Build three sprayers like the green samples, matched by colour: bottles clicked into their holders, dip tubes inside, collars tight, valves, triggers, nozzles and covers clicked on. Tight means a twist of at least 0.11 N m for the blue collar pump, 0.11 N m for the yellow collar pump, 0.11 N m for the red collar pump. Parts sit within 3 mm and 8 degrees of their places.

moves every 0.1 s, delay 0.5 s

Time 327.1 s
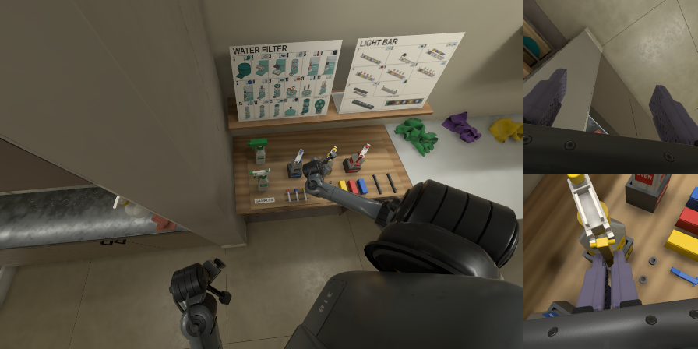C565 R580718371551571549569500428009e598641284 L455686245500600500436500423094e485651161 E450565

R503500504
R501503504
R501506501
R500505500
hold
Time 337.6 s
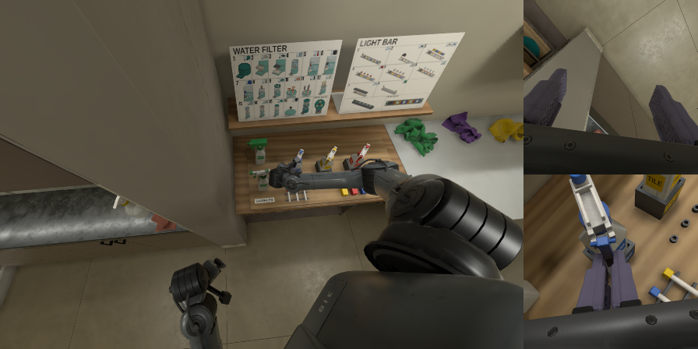C565 R539718366543570557580500439009e589631314 L455686245500600500436500423094e485651161 E450565

R501504503
R501506501500500500500
hold
R500502499
hold
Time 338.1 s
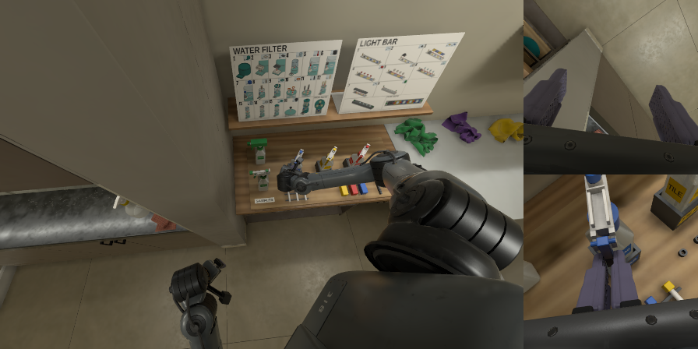C565 R541718367531570565590500457009e594625318 L456687245500600500436500423094e485651161 E450565

hold
R500504499499500500500
R501508498499499500500
R501511497498499499500
R502513496497499499500
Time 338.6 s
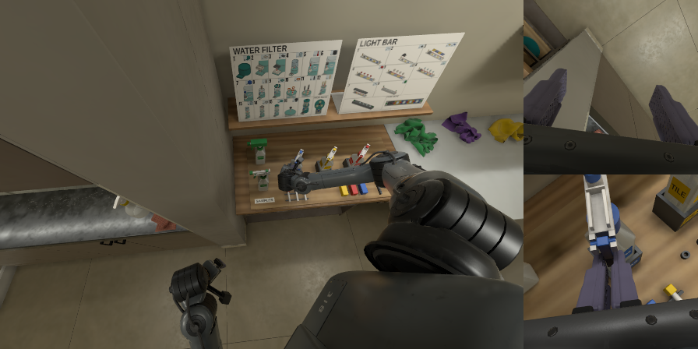C565 R541719368531570565590500457009e594626318 L456686245500600500436500423094e485651161 E450565

R502514495497498500500
hold
hold
R501510496
R500506497497500501500
R499502498
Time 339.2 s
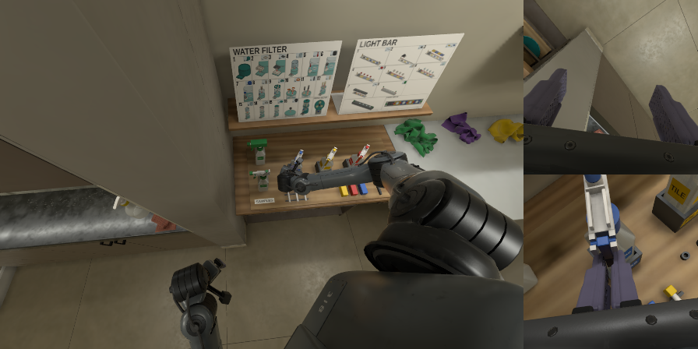C565 R541720368531568566590500457009e593626318 L456687245500600500436500423094e485651161 E450565

R499499499499500501500
hold
hold
hold
hold
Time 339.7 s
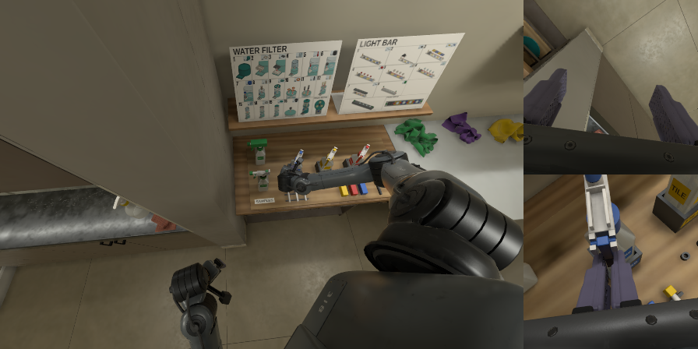C565 R541720368531569565590500457009e594626317 L456687245500600500436500423094e485651161 E450565

R499499500501501500511
hold
hold
hold
hold
hold
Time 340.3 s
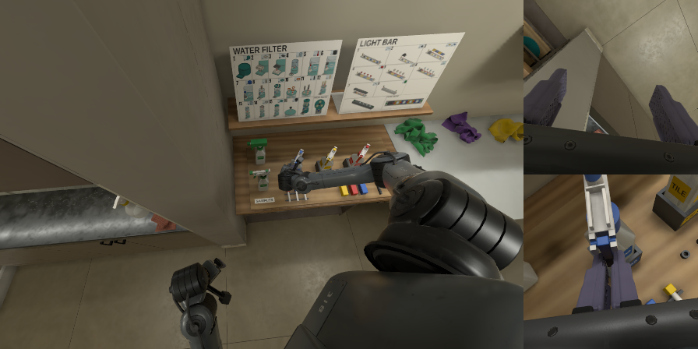C565 R541720368531570564590500457009e594626317 L456686245500600500436500423094e485651161 E450565

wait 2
R497489493
R494480486500501501509
R493480482500505506500
R493485479500512513500
R494494476500521521500
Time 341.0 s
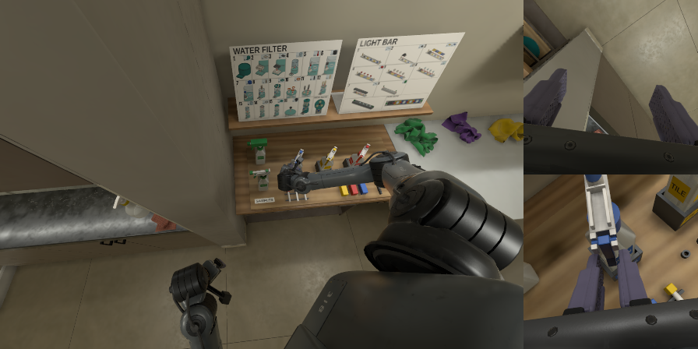C565 R541719368531570565590500457020e594626318 L456686245500600500436500423094e485651161 E450565

R495504476500529527500
R498510480499533528500
R501513485499534527500
R504516490498536526500
R506518494498537524500
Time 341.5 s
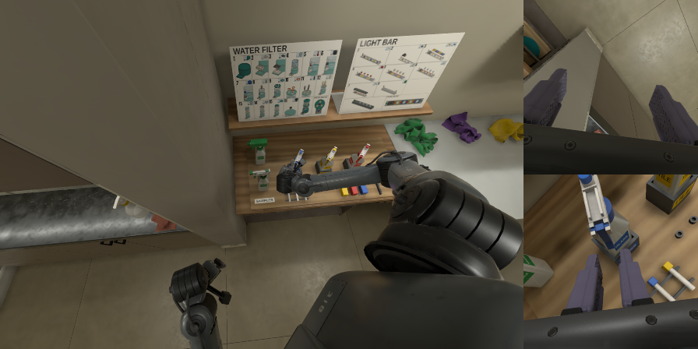C565 R537711357528575559579517441029e599626313 L456686245500600500436500423094e485651161 E450565

R509521497497538522500
R510522500496538520500
R510524500495539518500e446519454
R510525501495540517500
R509526501494541515500
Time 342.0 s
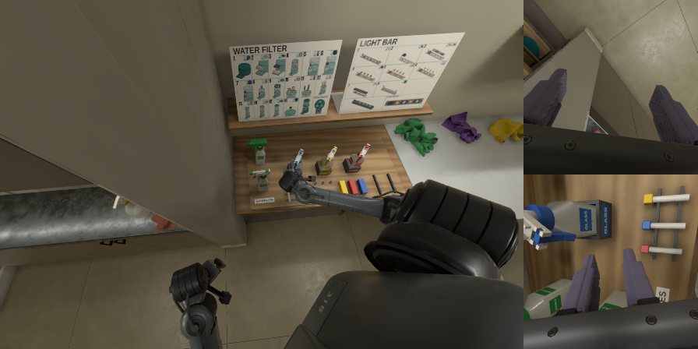C565 R538719350519590540510539408029e598642281 L456686245500600500436500423094e485651161 E450565

R509525502492541513500
R507524501491541511500
R506523499491541509500
R504519498493535506500
R502513499495526504500
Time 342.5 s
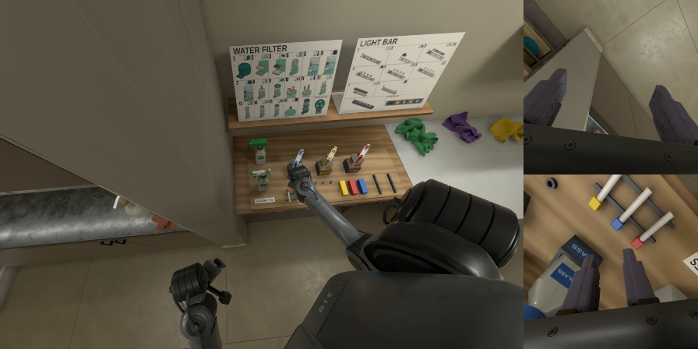C565 R544732349509598519433520428029e570651259 L456686244500600500436500423094e485651161 E450565

R502507499497514502500
hold
hold
hold
hold
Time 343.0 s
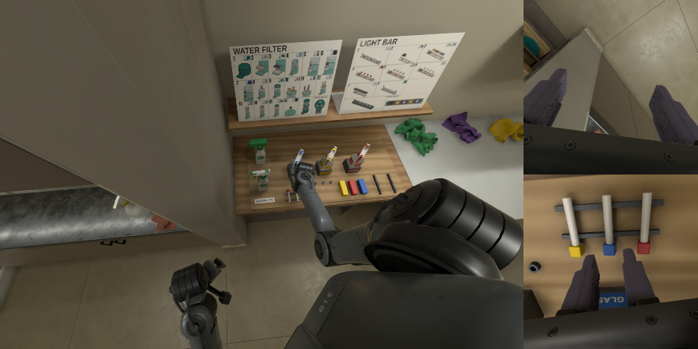C565 R546744349500600501401500486029e550651267 L455686245500600500436500423094e485651161 E450565

hold
R500499501
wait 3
R500508500
R500516500
R500517500
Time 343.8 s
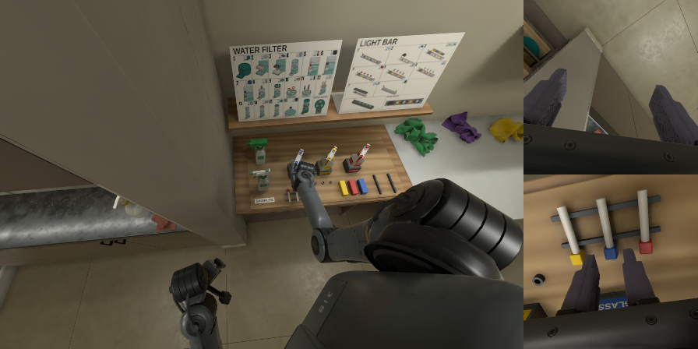C565 R547744349500600500401500490029e550651268 L456686245500600500436500423094e485651161 E450565

R500513500500501500500
R500511500
R500509500
R501505500
hold
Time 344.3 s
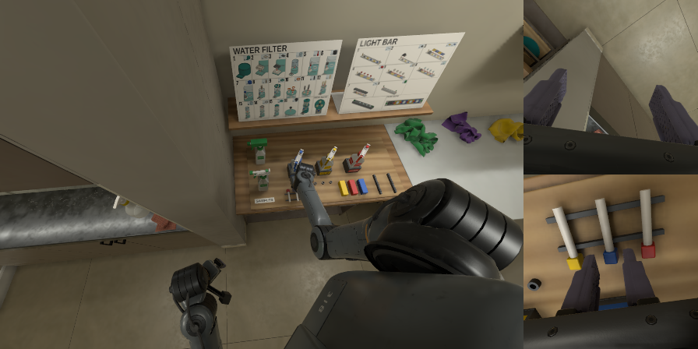C565 R547749349500600500401500490029e549651271 L456686245500600500436500423094e485651161 E450565

hold
R500500500500500500471
hold
hold
hold
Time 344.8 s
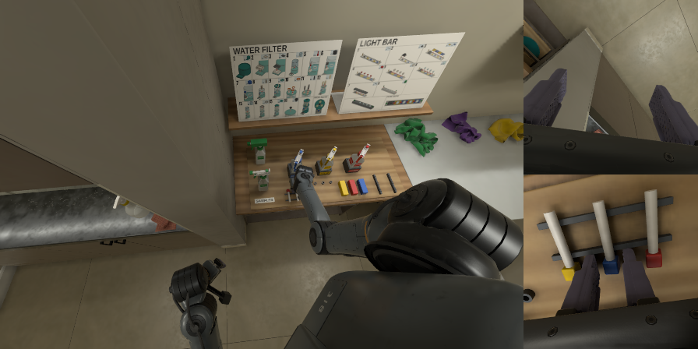C565 R547753349500600500400500491029e549650273 L456686245500600500436500423094e485651161 E450565

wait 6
R500489500500499499500
R500476500500497499500
R502465501501489496500
R503457502502479492500
R500448503502468489500
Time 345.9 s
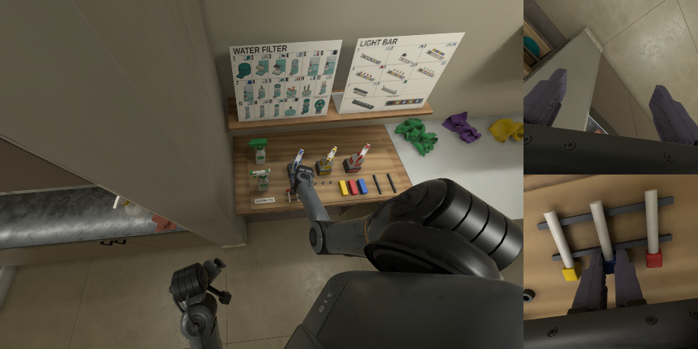C565 R547753349500600500400500491015e549650273 L456686245500600500436500423094e485651161 E450565

R496441503500459487500
R492442502497454487500
R490447503494453488500
R487454505492452489500
R486461508490451491500
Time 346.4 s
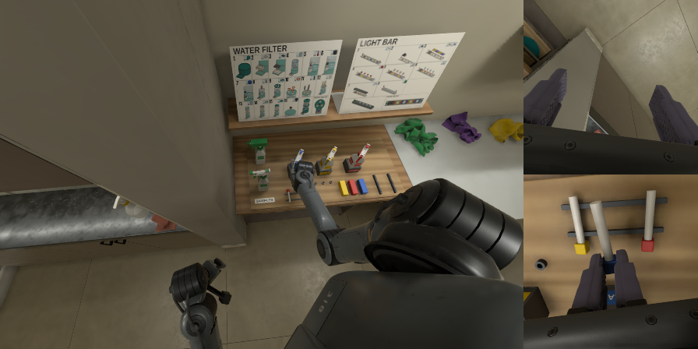C565 R548735350508600503406509468015e563652265 L456686245500600500436500423094e485651161 E450565

R486469510488451494500
R486477512487452497500
R489486513487452500500
R494494515488452503500
R500502516489453506500
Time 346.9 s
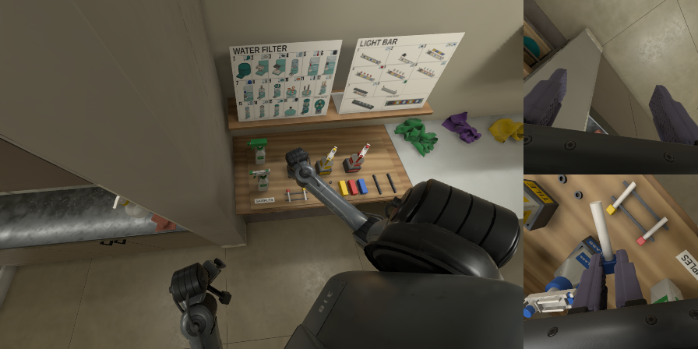C565 R542707352524596511468518407015e584648276 L456686245500600500436500423094e485651161 E450565

R504507517490455508500
R507510515492462509500
R508510511494471509500
R505506506497484505500
hold
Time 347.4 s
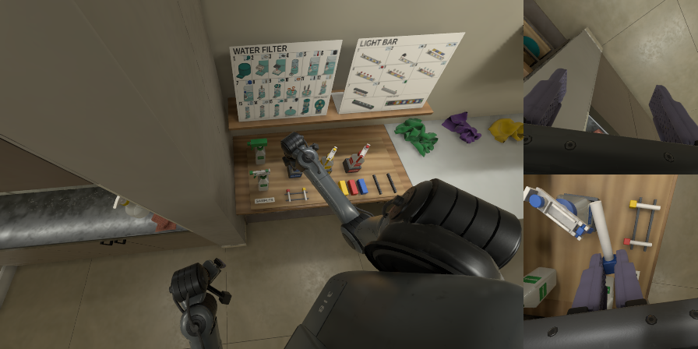C565 R537698359516599507556497417015e568651275 L456686245500600500436500423094e485651161 E450565

R501500500500499500500
hold
hold
R500505500494500502500
R500510500489500505500
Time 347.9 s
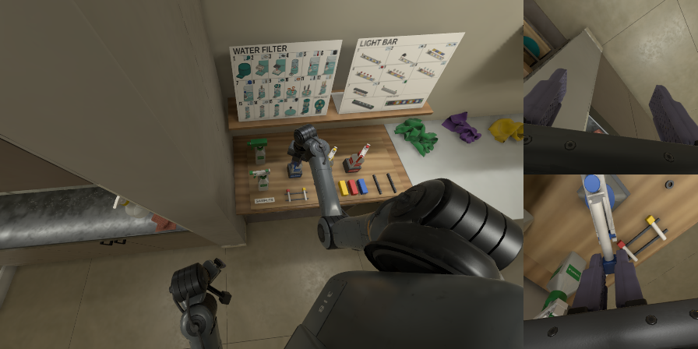C565 R540702365500600500590500457015e556651277 L456686245500600500436500423094e485651161 E450565

R499510500487500507500
R499510499487500506500
R500506500492500503500
R501503501
R501504501
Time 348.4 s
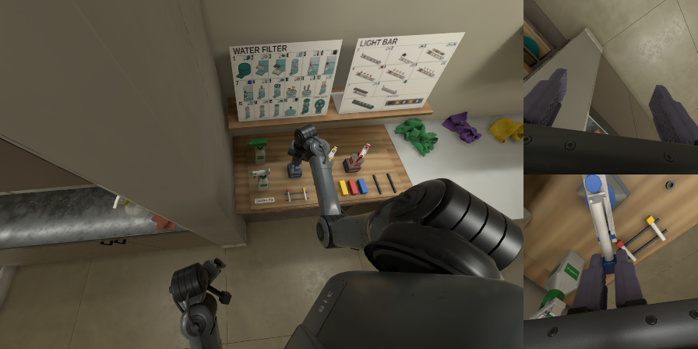C565 R540704365497600494590500457015e551650281 L456687245500600500436500423094e485651161 E450565

R500504499
hold
hold
R499499497
R499494496
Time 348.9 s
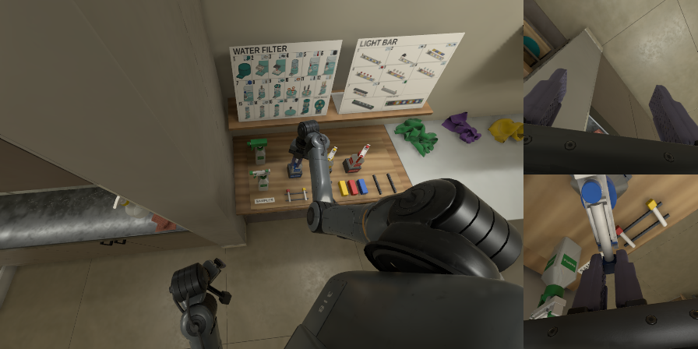C565 R540707365491598480590500457015e548648287 L456687245500600500436500423094e485651161 E450565

R499489498
R499487499
R500492500
hold
hold
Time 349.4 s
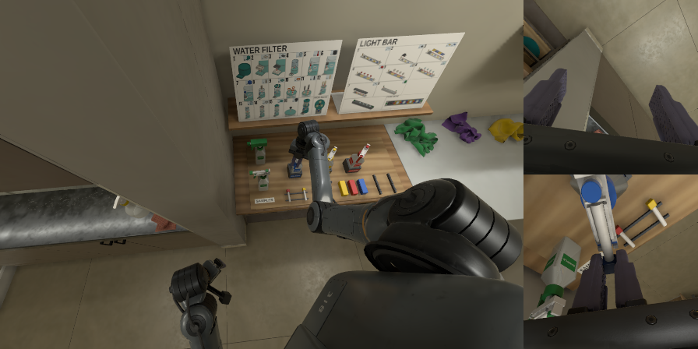C565 R540706364490597479590500457015e547648287 L456687245500600500436500423094e485651161 E450565

hold
R500505500
R500509500
R500511500
R500510500
R501506501
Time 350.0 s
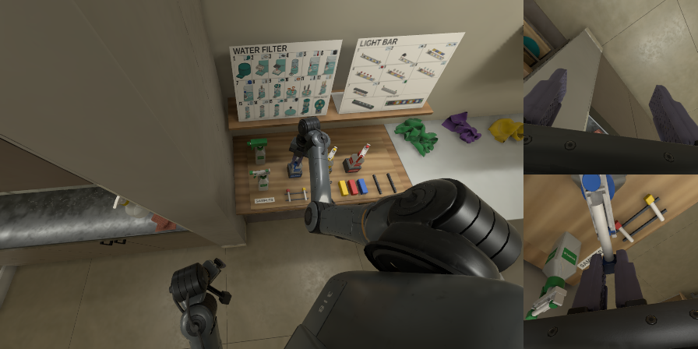C565 R539702364490597479590500457015e546647287 L456686245500600500436500423094e485651161 E450565

R501503503
hold
R500503499
hold
hold
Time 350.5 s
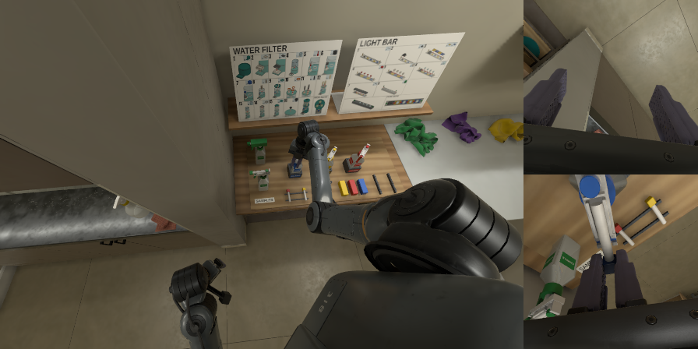C565 R539707364491597479590500457015e547648287 L456686245500600500436500423094e485651161 E450565

R499498497
R499493496
R499488498
R499488499
R500492500
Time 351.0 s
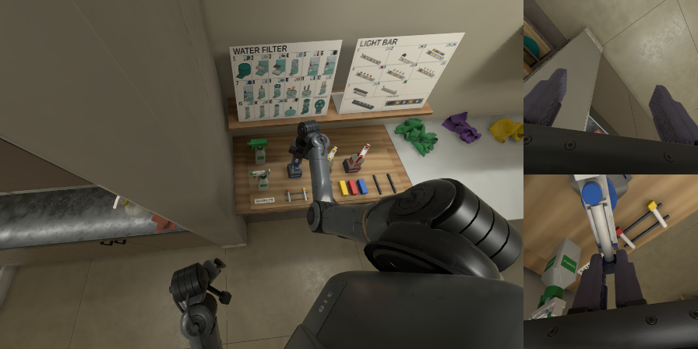C565 R540707365491598480590500457015e548648287 L456687245500600500436500423094e485651161 E450565

hold
hold
hold
hold
hold
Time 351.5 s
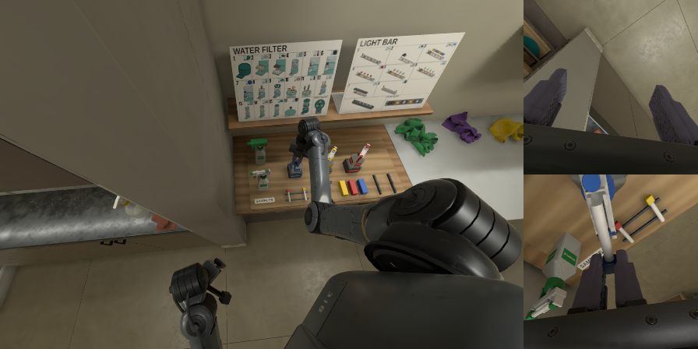C565 R539702364490597480590500457015e546648286 L456686245500600500436500423094e485651161 E450565

hold
R499501499
hold
R500500500
hold
R500500500
R500505500
R501510500
R502511501
R501510501
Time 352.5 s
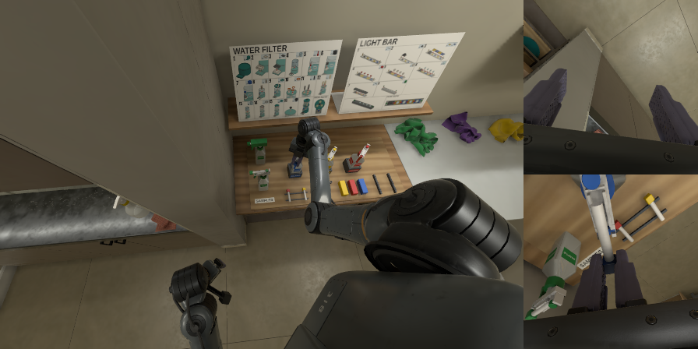C565 R539702364490597479590500457015e546648286 L456686245500600500436500423094e485651161 E450565

R501506501
R501503501
R501503500
R500503499
hold
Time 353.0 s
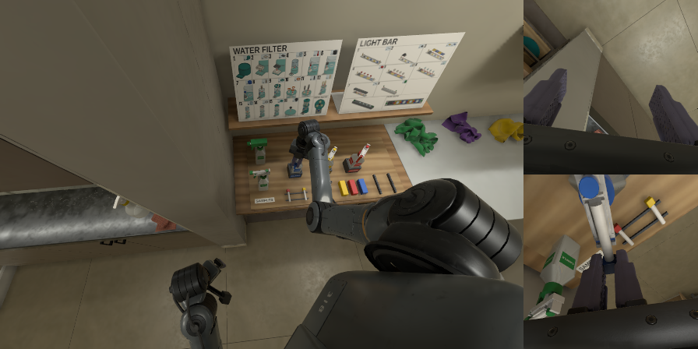C565 R540706365491597480591500458015e547648287 L455686245500600500436500423094e485651161 E450565

hold
R499498498
R498493496
R499489497
R499488499
R500492501e500500499
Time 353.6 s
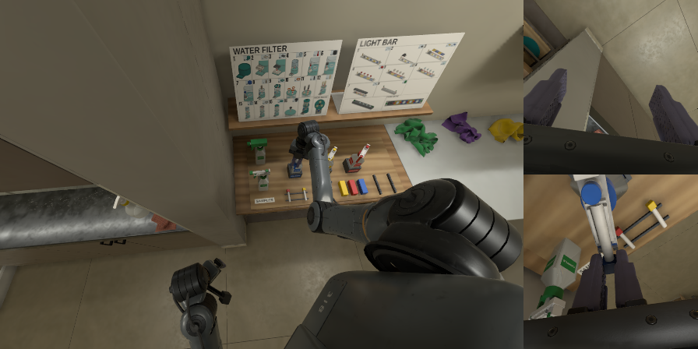C565 R540707365491598480590500457015e548648287 L456687245500600500436500423094e485651161 E450565

R500497501
hold
hold
R499505500
R499510499
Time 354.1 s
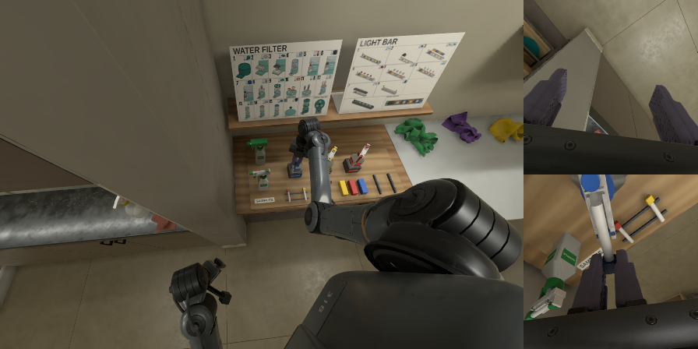C565 R539702364490597480590500457015e546648286 L455686245500600500436500423094e485651161 E450565

R499511499
R499510500
R500507502
R501503503
hold
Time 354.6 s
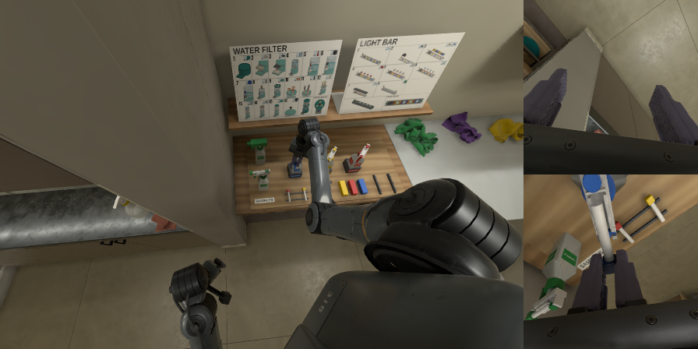C565 R539704364491597479590500457015e547648286 L456686245500600500436500423094e485651161 E450565

R500502501
R499502499
hold
hold
R499502499499499501510
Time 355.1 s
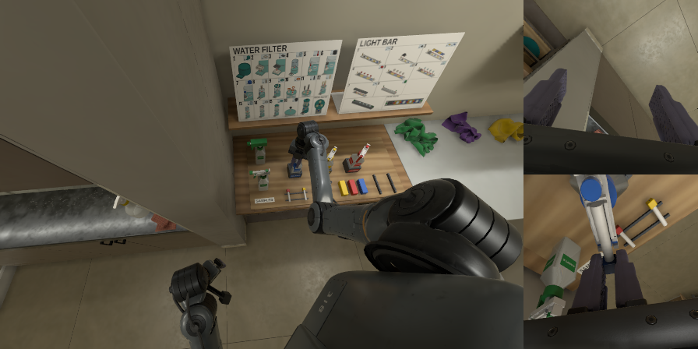C565 R540707365491598480590500457015e548648287 L456687245500600500436500423094e485651161 E450565

hold
hold
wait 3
R501499500500500500500
hold
hold
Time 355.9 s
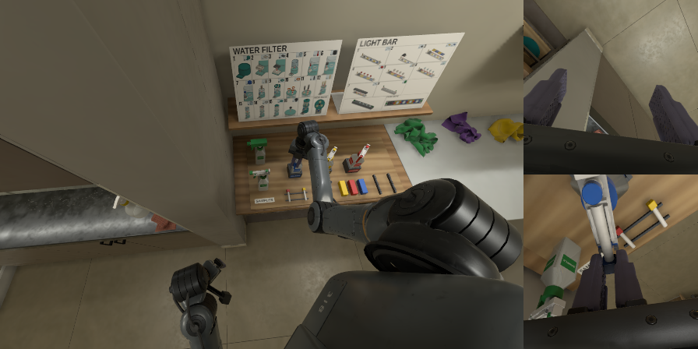C565 R539707365491597480591500458023e548648287 L456687245500600500436500423094e485651161 E450565

hold
R500492501500500500475
R501485504
R505489512
R509496518
R510499519
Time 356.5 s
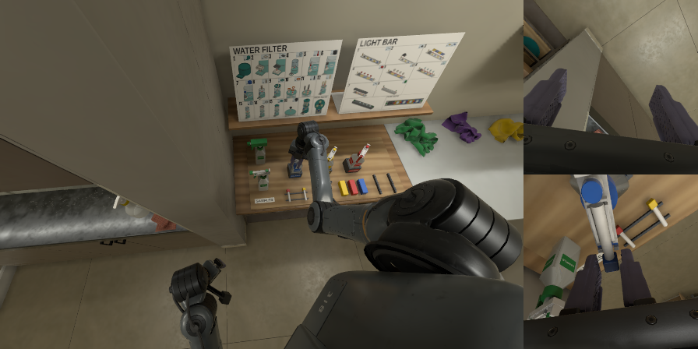C565 R540708365490597479591500458025e548648287 L456686245500600500436500423094e485651161 E450565

R508499517
R504499510
R502500503
R500503499
R500505500
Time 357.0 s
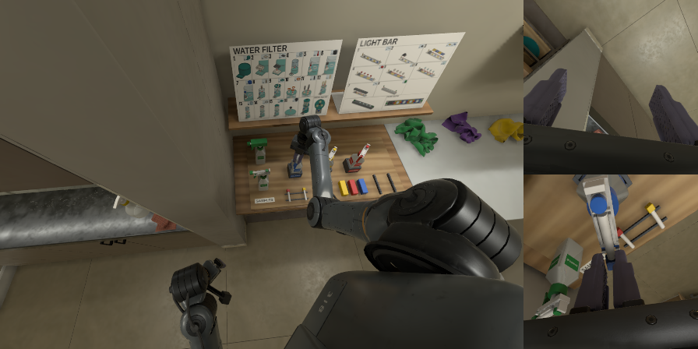C565 R542703370490597479591500458000e549646294 L456686245500600500436500423094e485651161 E450565

R500505500
R500504500
R500503500
hold
hold
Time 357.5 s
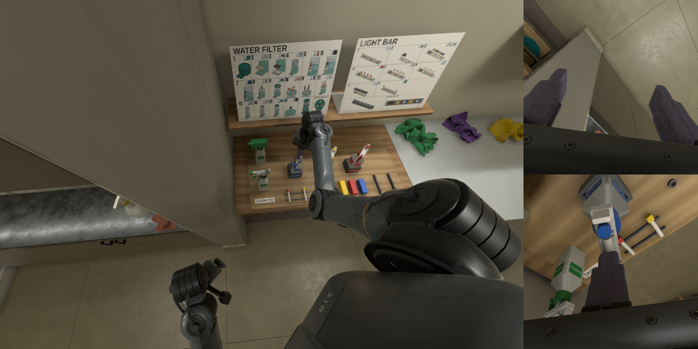C565 R544704374490597479591500458000e550645296 L456686245500600500436500423094e485651161 E450565

R500508496
R499513494499500500500
R498517492
R498522490498500500500
R498522490
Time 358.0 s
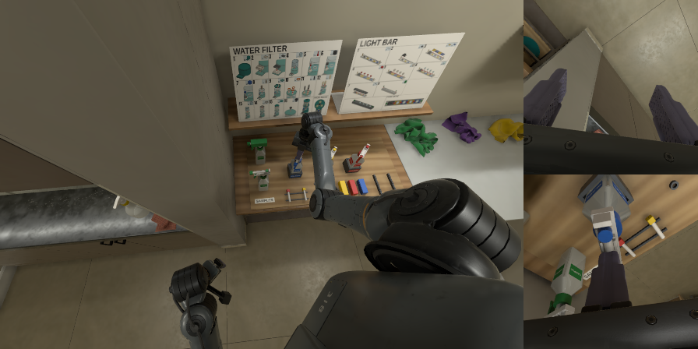C565 R544705374490597479591500458000e550645296 L456687245500600500436500423094e485651161 E450565

R498522490498500501500
hold
hold
R499517492
R499511494499500501500
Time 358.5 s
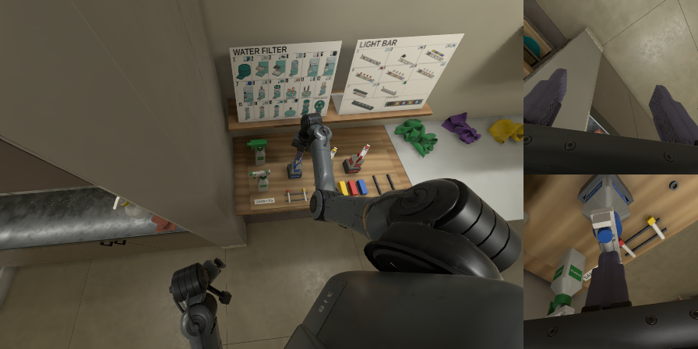C565 R544706374491597479591499458000e550645295 L456687245500600500436500423094e485651161 E450565

R500506497
R500502499
R500501499500500500500
hold
hold
R501499500503500499500
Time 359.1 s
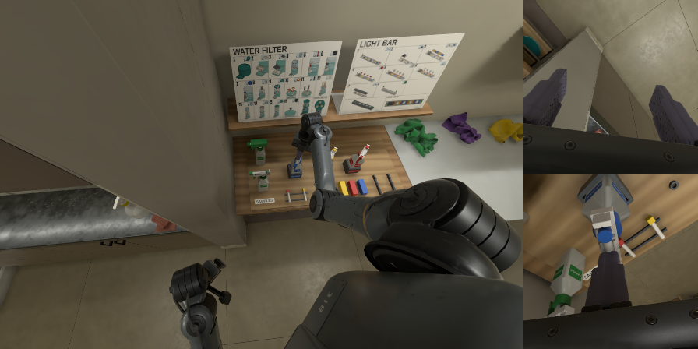C565 R544705374491597480591500458000e550645296 L456687245500600500436500423094e485651161 E450565

R502496501506500497500
R502497503511500495500
R502500505514500494500
R501504502511500495500
R500506501506500497500
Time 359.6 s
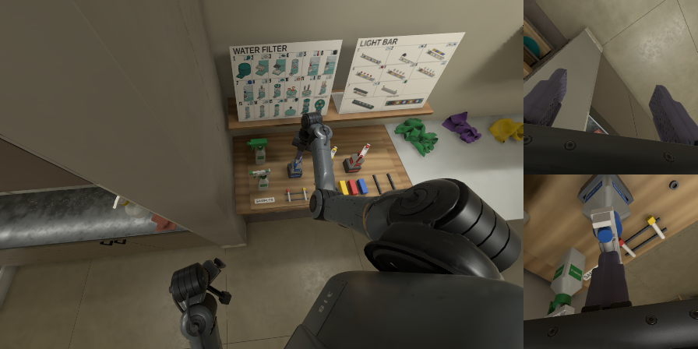C565 R544705374491598480591500458000e550646295 L456686245500600500436500423094e485651161 E450565

hold
hold
hold
R500505498
R500509497499500500500
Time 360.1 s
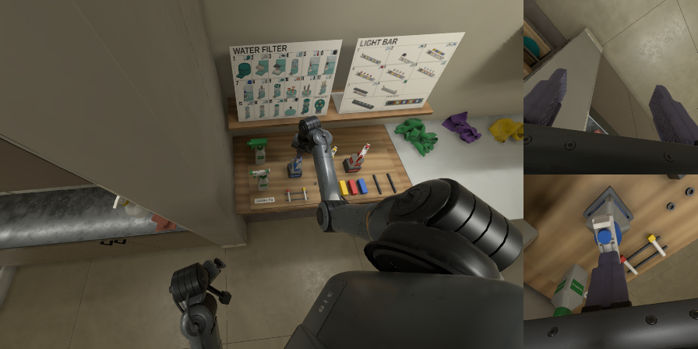C565 R545705375500600499591500458000e558649287 L456686245500600500436500423094e485651161 E450565

R500512495
R500517493498500500500
R500521492
R500524490
R500525490498500500500
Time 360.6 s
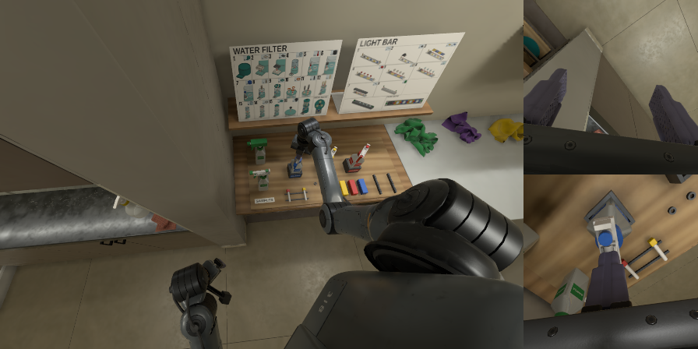C565 R545706375500600500591500458000e558649287 L456686245500600500436500423094e485651161 E450565

hold
R500502496500500500510
R500502496500500500505
hold
L500500501
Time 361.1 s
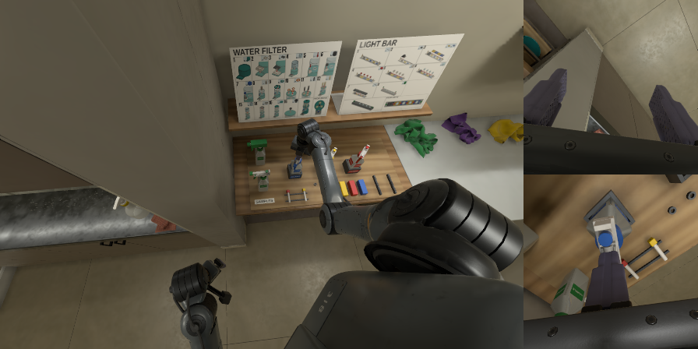C564 R545706375500600500591500458000e558649287 L456687245500600500436500423094e485651161 E450565

hold
R500503499
R500498498500501500506
R501488496500503500500
R503480490500511500529
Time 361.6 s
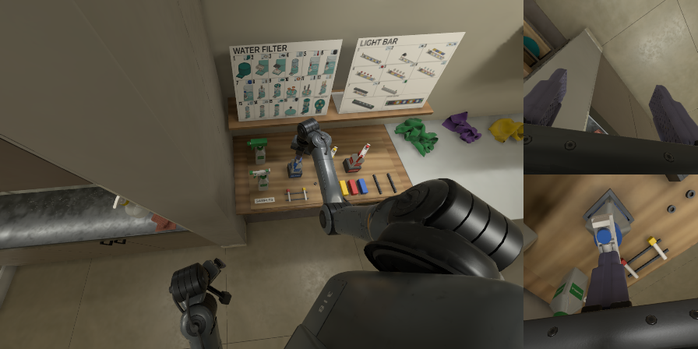C565 R548709372500600500590499457005e561653284 L459690242500600500436500423094e488655158 E450565

R506481478500525500500
R509490468500537500500
R510498467500543500500
R510505471500546500500 L500500500
R509513476500546500500
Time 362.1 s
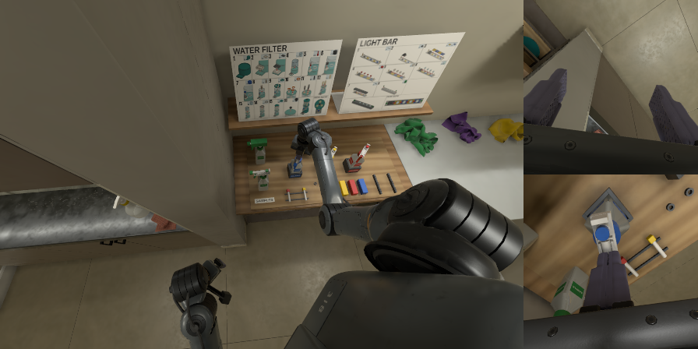C565 R545702373500600500589500454009e556649284 L456687245500600500436500423094e485651161 E450565

R508520480499546500500
R508526485499546500500
R508531489500546500500
R508536492500545500500
R507540494500546500500
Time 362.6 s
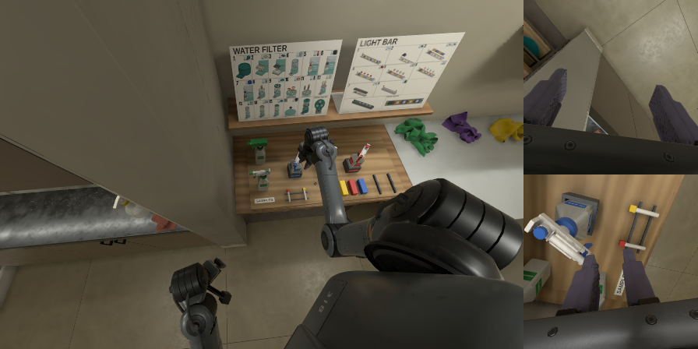C565 R550700358500600500533500406029e560652267 L456687245500600500436500423094e485651161 E450565

R506543496500546499500
R507546497500545499500e477498510
R507547499500544500500
R504543499500540500500
R504534499500531499500
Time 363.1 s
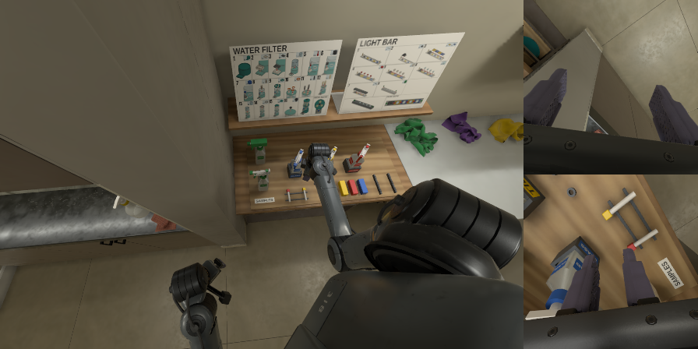C565 R554717351499600499449499414029e560651262 L456687245500600500436500423094e485651161 E450565

R503521500500519499500
R501509500501508500500
hold
R500500500500500500500
hold
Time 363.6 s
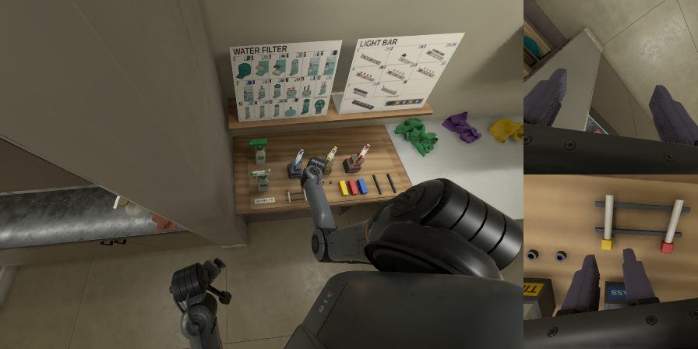C565 R557741350499600499402499478029e547650270 L455687245500600500436500423094e485651161 E450565

hold
hold
R501508500
R501515501
R500515501
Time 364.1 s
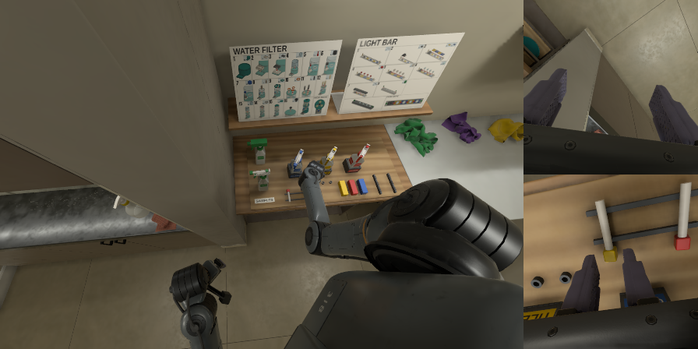C565 R558745350500600500400500490029e545650272 L455687245500600500436500423094e485651161 E450565

R500512501
R500510500
R500509500
hold
R500501500
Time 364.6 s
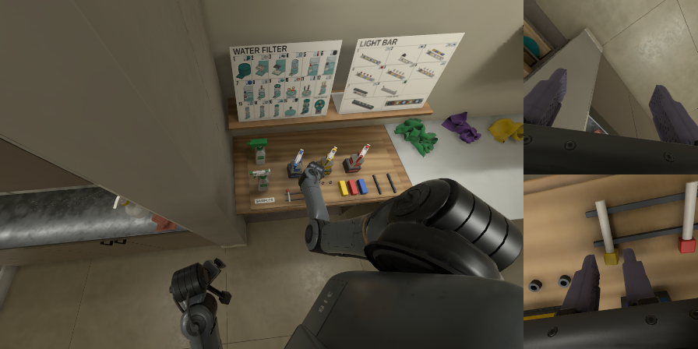C565 R558749350500600500400499490029e545650275 L456687245500600500436500423094e485651161 E450565

hold
R500501499500500499471
hold
R500500500
hold
